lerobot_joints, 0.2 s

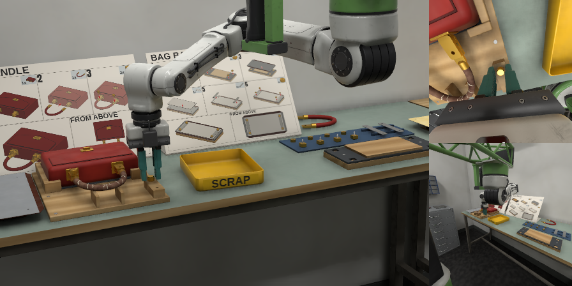R joints 0 96 -102 118 90 -77 -44, 641 367 35, 0 0 -100, -32 -95 0, 22. Torso joints 295. Base. Camera -758 1048 563, 82 -50 -28, -53 -85 -4
{"j1.pos": 0.1, "j2.pos": 95.9, "j3.pos": -101.5, "j4.pos": 118.4, "j5.pos": 89.7, "j6.pos": -77.2, "j7.pos": -43.7, "grip.pos": 24, "t1.pos": 294.8, "forward.pos": 0.0, "left.pos": 0.0, "turn_left.pos": 0.0}

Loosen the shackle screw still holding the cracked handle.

{"j1.pos": 0.4, "j2.pos": 97.2, "j3.pos": -99.5, "j4.pos": 118.9, "j5.pos": 91.8, "j6.pos": -78.4, "j7.pos": -43.8, "grip.pos": 24, "t1.pos": 294.9, "forward.pos": 0.1, "left.pos": 0.0, "turn_left.pos": 0.0}
